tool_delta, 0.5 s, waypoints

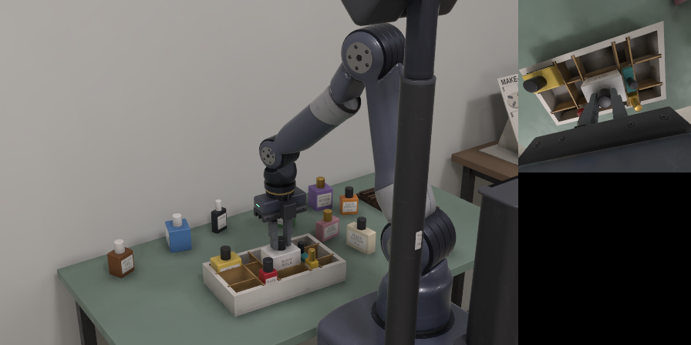R 34 792 1443, 0 100 0, 88 0 48, 23. Base. Camera 899, -1 39 92, 100 2 0

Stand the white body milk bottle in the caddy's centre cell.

R500500512500500500477 B500500500
